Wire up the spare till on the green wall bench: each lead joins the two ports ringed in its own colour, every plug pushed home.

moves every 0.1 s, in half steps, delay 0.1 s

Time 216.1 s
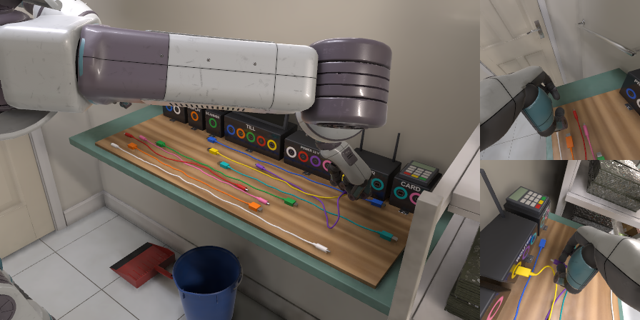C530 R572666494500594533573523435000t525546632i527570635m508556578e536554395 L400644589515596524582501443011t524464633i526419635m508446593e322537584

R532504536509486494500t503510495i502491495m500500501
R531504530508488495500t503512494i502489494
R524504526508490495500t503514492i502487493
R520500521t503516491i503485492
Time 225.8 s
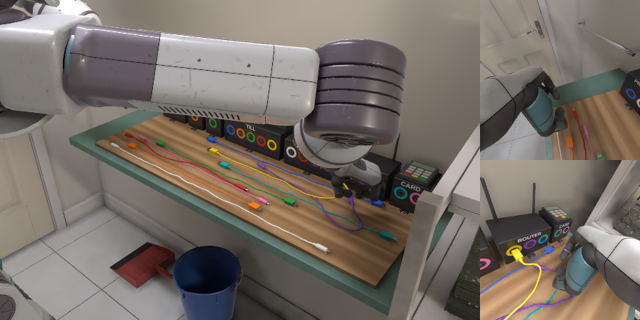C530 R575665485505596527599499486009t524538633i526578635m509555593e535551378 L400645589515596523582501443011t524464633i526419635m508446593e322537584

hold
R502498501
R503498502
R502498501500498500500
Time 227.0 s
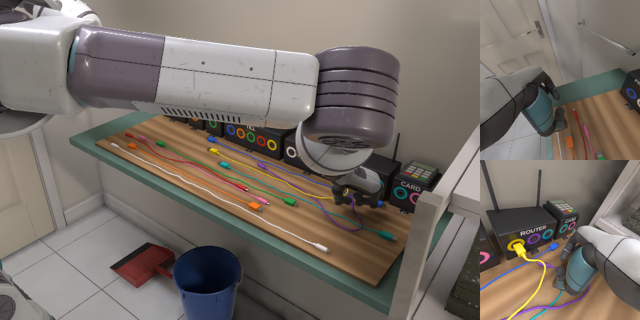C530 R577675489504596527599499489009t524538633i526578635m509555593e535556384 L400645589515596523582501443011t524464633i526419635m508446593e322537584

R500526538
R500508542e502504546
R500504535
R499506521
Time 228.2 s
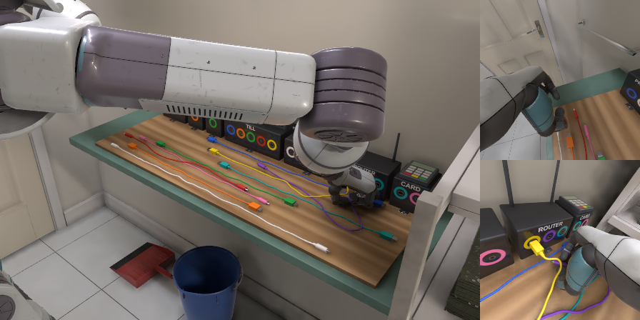C530 R577678497504596527599499489006t523540633i526577636m509555593e536558394 L400645589515596523582501443011t524464633i526419635m508446593e322537584

Rt501503501i501495500
Rt501503500i501495500
R503502499i501495500
Rt500503500i500495500
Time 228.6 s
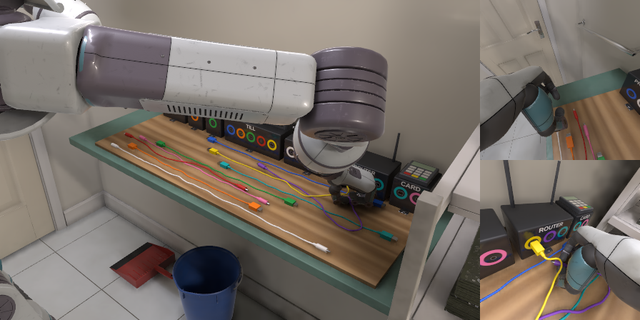C530 R577678497504596527599499489000t524542633i527571636m509555593e536558394 L400644589515596524582501443011t524464633i526419635m508446593e322537584

Rt501503499i501496498
Rt502513494i503487492m500500497
Rt504523487i505478485m500499496
Rt504525486i504476484
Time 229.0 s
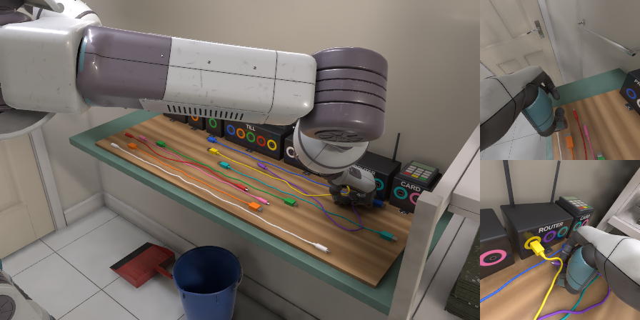C530 R577678497504596527599499489000t524544633i529568634m509555590e536558394 L400644589515596524582501443011t524464633i526419635m508446593e322537584

Rt504523488i503480487m500500496
Rt503519490i503483490m500500496
Rt503516492i503486492m500500496
Rt502512494i502489494m500500496
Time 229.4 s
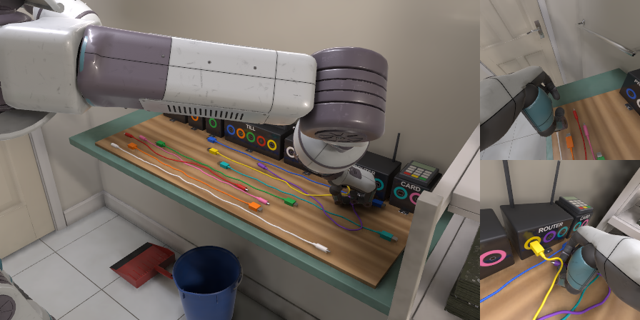C530 R577678497504596527599499489000t523544633i527568635m509554585e536558394 L400644589515596524582501443011t524464633i526419635m508446593e322537584

Rm500500496
R498500492t503514493i503487493m500500496
R496498476t503516492i503485491m500500496
R494494459i503486492m500501497
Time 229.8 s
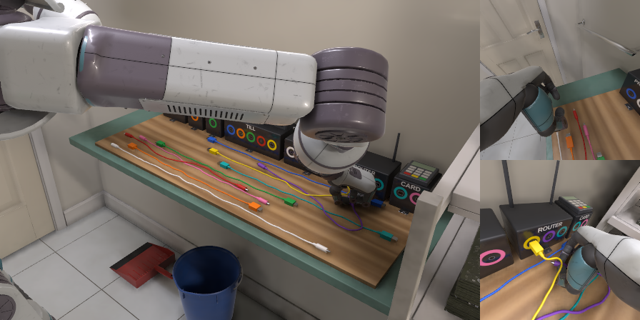C530 R577678495504596527599499489000t523544633i531567635m509554581e536558392 L400645589515596523582501443011t524464633i526419635m508446593e322537584

R494486449500506500500t502512494i499489494m500501497
R493480454500514500500t503511495i501490495m500502498
R490474470502524501500t503512494i502489494m500501499
R491472488500532500500t503514493i503487492
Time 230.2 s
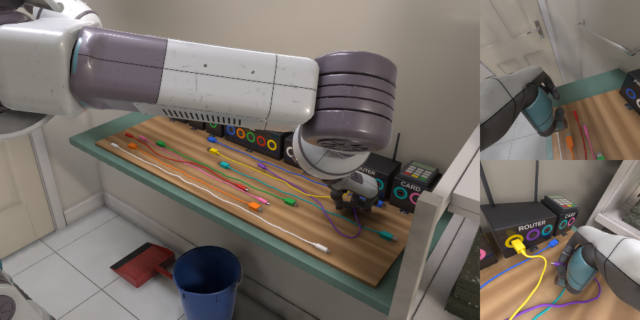C530 R575674486506596527598499480000t523544633i527568635m509556578e535556384 L400644588515596524582501443011t524464633i526419635m508446593e322537584

R492470498500536500500t503516492i503485491m500500501e504490521
R492468502498536499500t504518491i504484490
R495468501497534501500t504520489i504482488
R491468504500532504500t504522488i504480487
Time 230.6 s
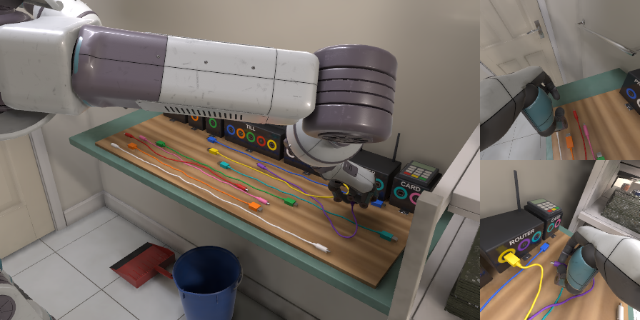C530 R574668486513596525590499457000t523544633i527568635m509556578e536555388 L400645589515596523582501443011t524464633i526419635m508446593e322537584

R482472503502528513500
R474480508503526518500
R476486516505524522500
R485500521507524523500
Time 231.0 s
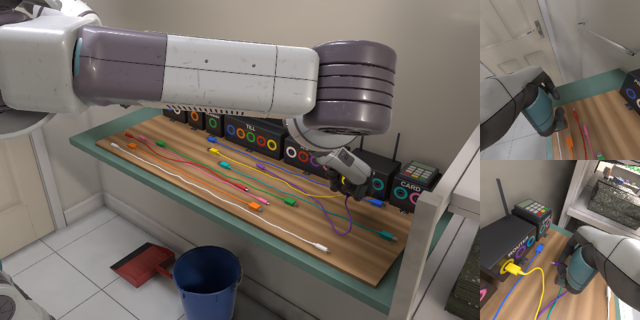C530 R570663487507596526580510441000t523544633i528568635m509556579e536554390 L400644589515596524582501443011t524464633i526419635m508446593e322537584

R503512523509524524500
R510518518507520519500t504520489i504482488
R511510509505512510500t504522488i504480487
hold
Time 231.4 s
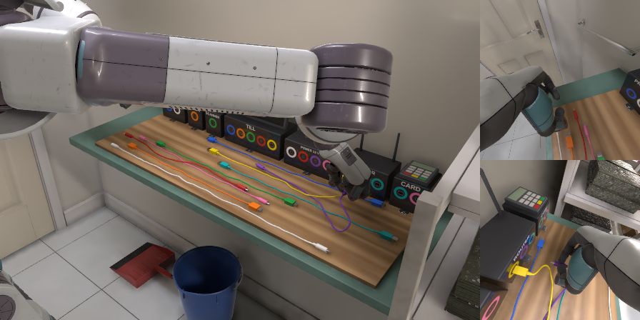C530 R570666491499595530569523431000t523544633i527568635m509556579e536555393 L400645589515596523582501443011t524464633i526419635m508446593e322537584

Rt504519490i504483489m500500499
R498500499t504515493i503486492m500500498
Rt503511495i502490494
Rt503510495
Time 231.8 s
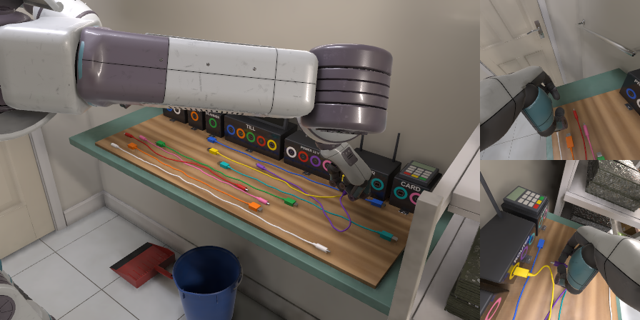C530 R570665491499595531569523431000t523544633i527568636m509556577e536555393 L400644589515596524582501443011t524464633i526419635m508446593e322537584

Rm500500501
hold
R498502499
hold
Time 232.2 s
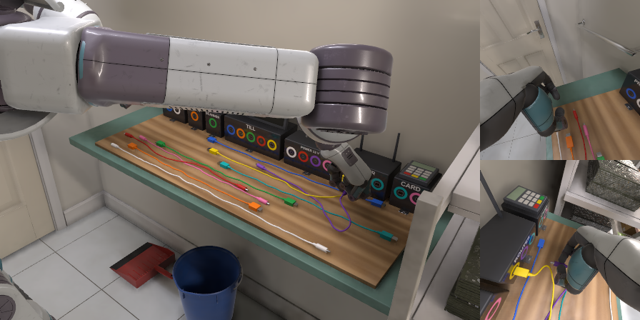C530 R570666491499595531569523431000t523544633i527568636m509556578e536555393 L400644589515596524582501443011t524464633i526419635m508446593e322537584

hold
hold
R513502513500502500500
R524504526501504498500
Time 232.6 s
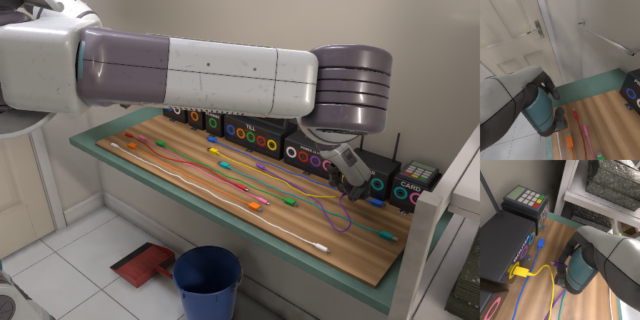C530 R571666491499595531569523431000t523544633i527568636m509556578e536556394 L400644589515596524582501443011t524464633i526419635m508446593e322537584

R530506535501506498500
R532508536501508498500e498504546
R531504533501506498500
R527502528501504498500
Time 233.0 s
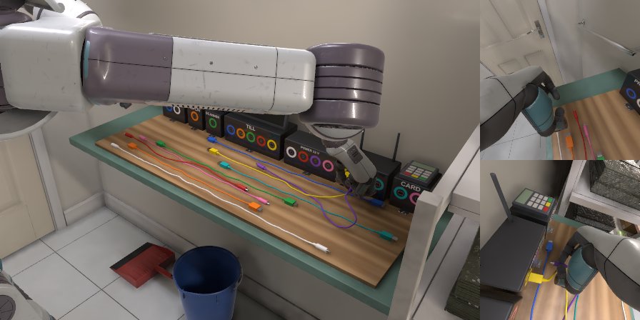C530 R577667499501595532566523428000t523544633i527568636m509556578e536557402 L400644589515596524582501443011t524464633i526419635m508446593e322537584

R518504520501502498500i502490495
R515502518501502498500
R512498514
R510498511
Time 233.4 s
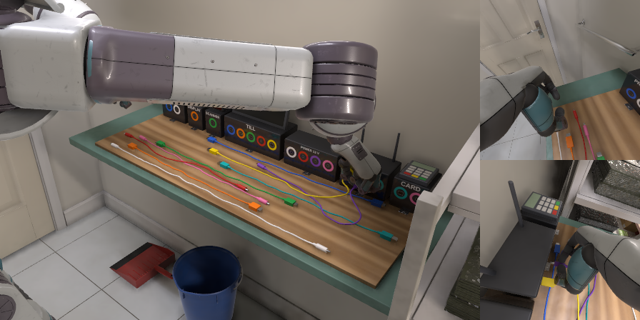C530 R581668503502595532565523427000t523544633i528568636m509556578e535558407 L400644589515596524582501443011t524464633i526419635m508446593e322537584

R508500510
R509500512
R506500509
Rt503513494i502488493m500500501
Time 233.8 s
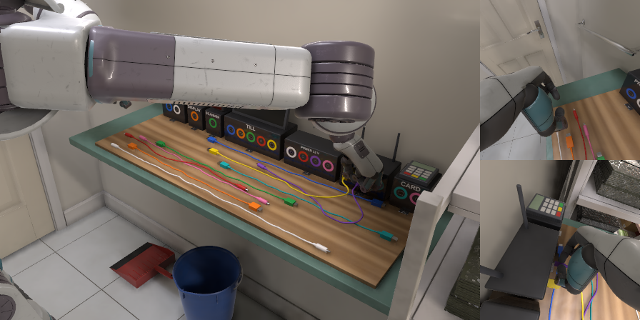C530 R582668504502595532565523427000t522544633i528568636m509556578e535559408 L400644589515596524582501443011t524464633i526419635m508446593e322537584

Rt504515493i503486492
Rt504517491i503484490
R504502505t505521488i504480487
R508502510t506525485i506477483
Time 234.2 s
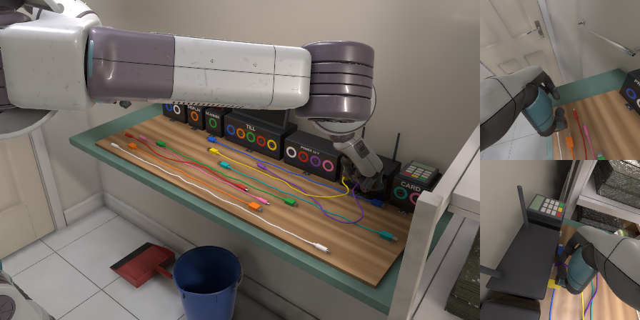C530 R582667504502595532565523427000t522544633i528568636m509556579e535559408 L400644589515596524582501443011t524464633i526419635m508446593e322537584

R513502517t506526485i505476483
R514500520
R514500520
hold
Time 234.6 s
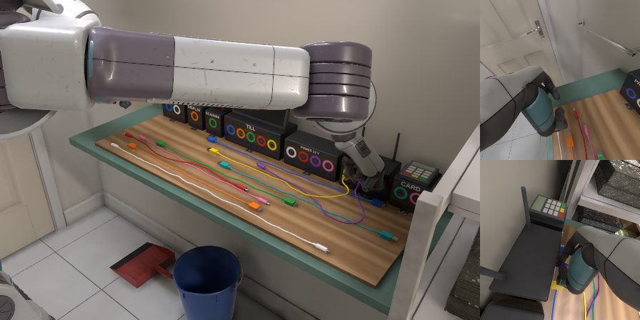C530 R583668505502595532565523427000t518546633i527568636m509556579e535559410 L400644588516596524582501443011t524464633i526419635m508446593e322537584

hold
R505500510
R501500505
hold
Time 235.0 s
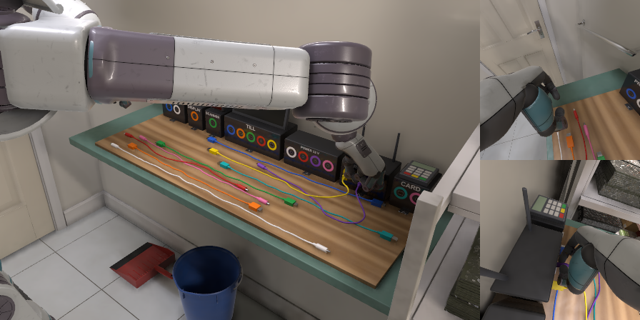C530 R583668505502595532565523427000t518546632i527568636m509556579e535559410 L400644588516596524582501443011t524464633i526419635m508446593e322537584

hold
hold
R498500503
R494500499
R494500499
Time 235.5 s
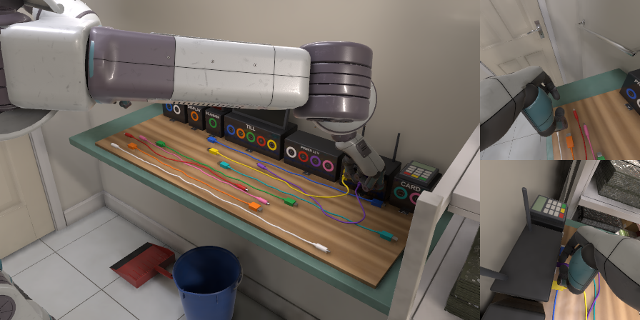C530 R583668505502595532565523427000t519545633i527568636m509556579e535559409 L400644589515596524582501443011t524464633i526419635m508446593e322537584

R494500499
hold
hold
hold
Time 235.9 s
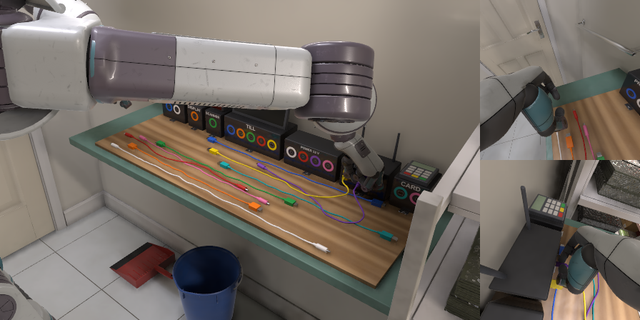C530 R583668505502595532565523427000t520545633i527568636m509556579e535559409 L400645589515596523582501443011t524464633i526419635m508446593e322537584

hold
R499500502t504513493i503487492
Rt501500500i500499500
Rt500499500i500501500
hold
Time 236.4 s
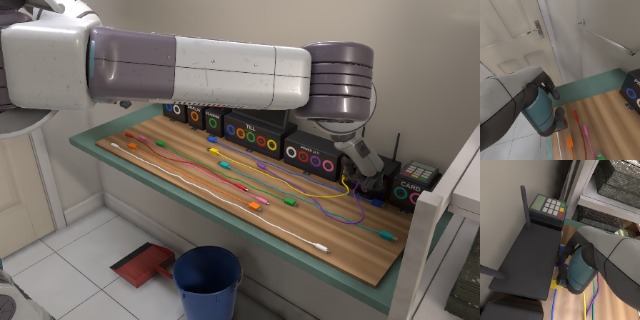C530 R582668505502595532565523427000t520544633i527569636m509556579e535559409 L400644589515596524582501443011t524464633i526419635m508446593e322537584

R497500501t500500499i500500499
R497500498t500499499i500500499
R491502492t501495500i500504499m500500501
R485502486t503492501i499509499m500499506
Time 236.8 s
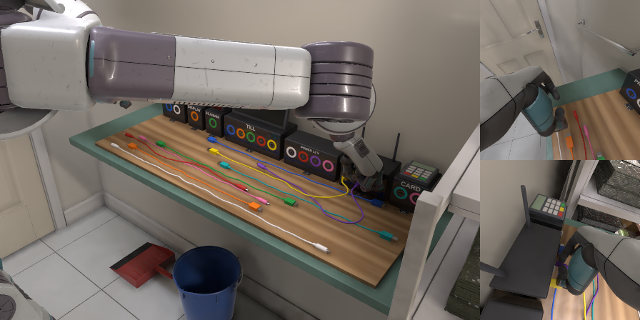C530 R582668505502595532565523427000t520543633i527570636m509556579e535559409 L400645589515596523582501443011t524464633i526419635m508446593e322537584

R482502484t504491501i499510500m500500507
R483502485t504493501i499505500m500500507
R489502491t504496500m500500507
Rt501502500i500498500m500499506
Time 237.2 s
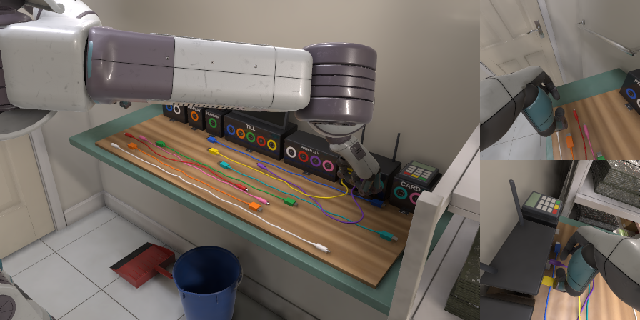C530 R578668502502595532565523427013t524534633i526579635m509556586e535559405 L400645589515596524582501443011t524464633i526419635m508446593e322537584

R500500500t499504500m500499505
Rt499505500m500500502
Rt499501500i500499500m500500502
R500500500t500503500i501495500
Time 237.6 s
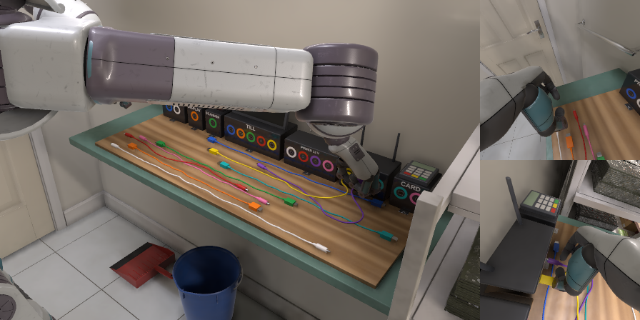C530 R578668502502595532565523427008t524537633i526578635m509555592e535559405 L400645589515596523582501443011t524464633i526419635m508446593e322537584

R500502500t500503500
Rt500504500i501495500
Rt500504500i500495500
Rt500504500i500495500
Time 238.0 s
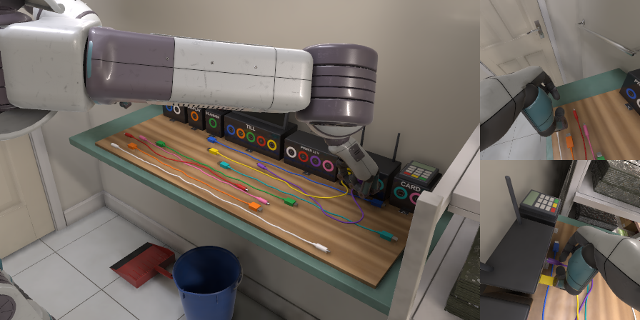C530 R578669502502595532565523427003t524541633i527572635m509555593e535559405 L400645589515596524582501443011t524464633i526419635m508446593e322537584

Rt500504500i500495500
Rt500504500i501495500
R500498500t500504500i500499500
R500496500t500501500
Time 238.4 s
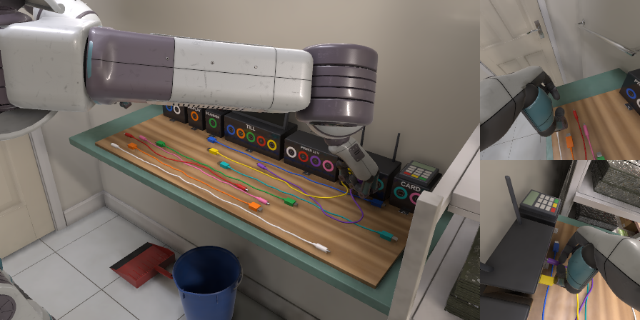C530 R578668501502595532565523427000t524545634i528567636m509555593e535559405 L400644589515596524582501443011t524464633i526419635m508446593e322537584

R499494502t501507496i502492496m500500498
Rt502514491i503484490m500499496
R502496501t503521487i504478486
R502498501m500500496
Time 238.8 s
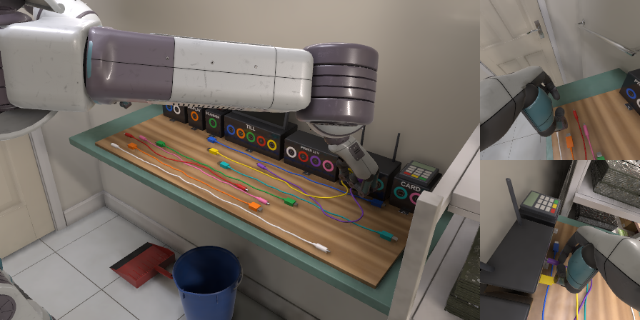C530 R578668501502595532565523427000t524546633i529567636m509554590e535558405 L400644589515596524582501443011t524464633i526419635m508446593e322537584

Rt503522487i503479486m500500496
R501498503m500500496
R505498508m500500496
R511500513m500500496
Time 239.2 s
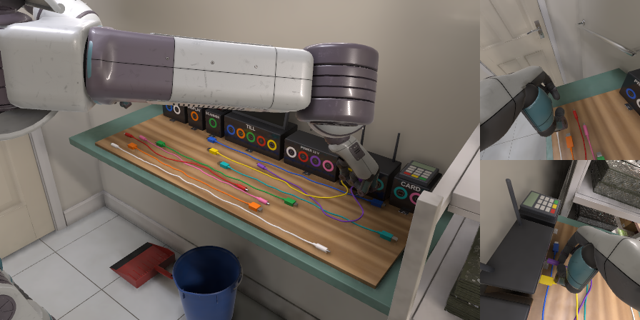C530 R578668502502595532565523427000t523546634i528566636m509554586e535558405 L400644589515596524582501443011t524464633i526419635m508446593e322537584

R516498519
R518496525m500500496
R515496525
R511500523
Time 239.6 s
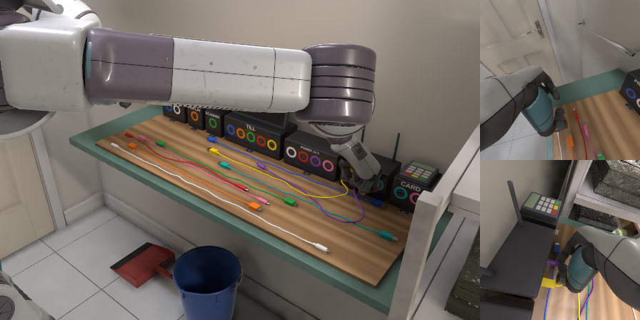C530 R580668502502595532564523427000t521548633i528566636m509554581e535559407 L400644588516596524582501443011t524464633i526419635m508446593e322537584

Rm500501498
hold
R503498514
R498498508e500490500
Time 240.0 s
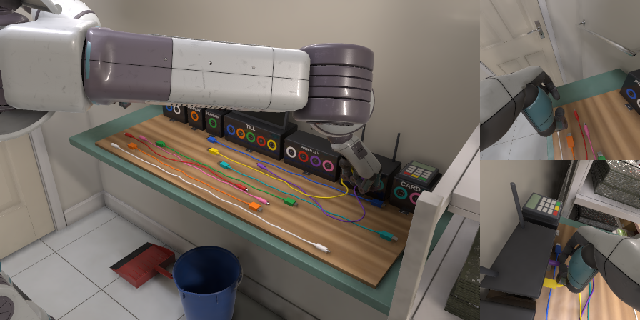C530 R580668502503595532564523427000t521548632i528566636m509555579e535559407 L399644588516596524582501443011t524464633i526419635m508446593e322537584

R496500507
hold
hold
hold
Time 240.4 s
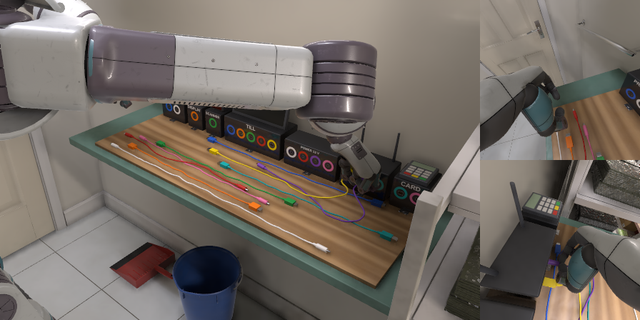C530 R580668503502595532564523427000t522548633i528566636m509555579e535558407 L400644589515596524582501443011t524464633i526419635m508446593e322537584

R497498505m500501500
R495498504t505513492i503487490m500500503
R495498501t503499498i500502497m500500507
Rt502489501i498513499m500499513
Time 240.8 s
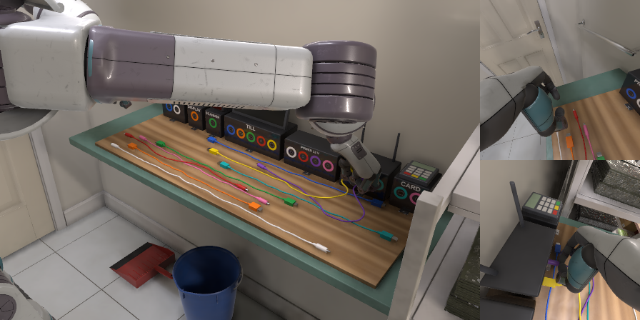C530 R580668503502595532564523427000t522548633i528566636m509555580e535558407 L400644589515596524582501443011t524464633i526419635m508446593e322537584

R496498500t502487501i498515500m500499511
R496498500t501487502i498515501
Rt500495501i499505501
R498498496t500499500m500500501
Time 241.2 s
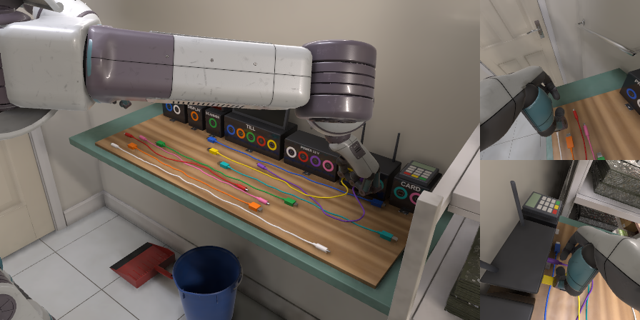C530 R579667503502595532565523427013t524535633i526582635m509554592e535558406 L400645589515596523582501443011t524464633i526419635m508446593e322537584

R494486491498508499500t500501500i500498500
R488472486499518497500
R484468483499526495500
R481474481496532495500
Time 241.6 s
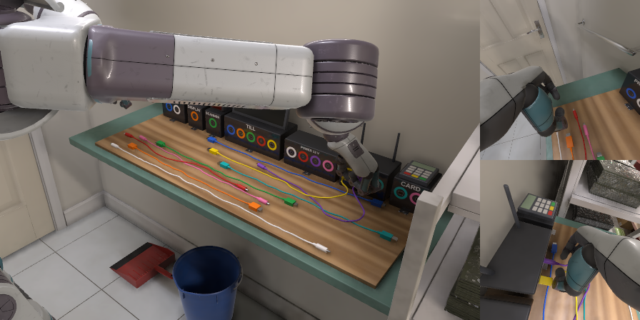C530 R577664500506595531559522422012t524535633i526581635m509554593e536556405 L400645589515596523582501443011t524464633i526419635m508446593e322537584

R480480483496536495500
R481484481496538495500
R487488476495538497500
R492492471495538497500
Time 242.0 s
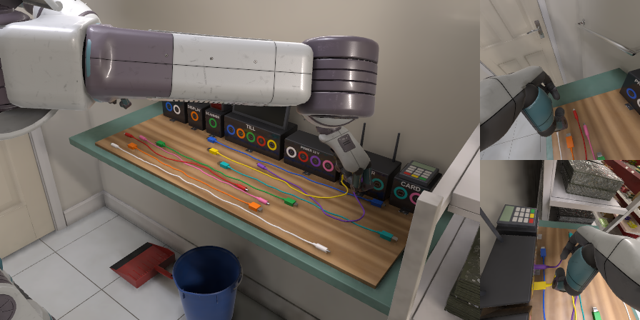C530 R574660496517595526539518410012t524536633i526581635m509554593e536556406 L400645589515596523582501443011t524464633i526419635m508446593e322537584

R499496471493538496500
R502500471493538496500
R504504470493536496500e498504518
R508506472494536499500
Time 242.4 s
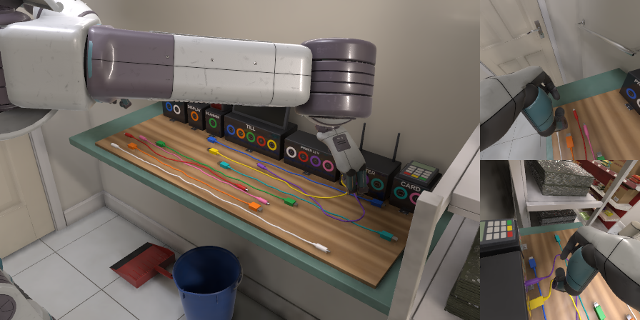C530 R574659489525595517513514402012t524536633i526581635m509554593e535557409 L400645589515596524582501443011t524464633i526419635m508446593e322537584

R508506475494536499500
R509506473494538499500
R511508471492538498500
R512508472492536498500
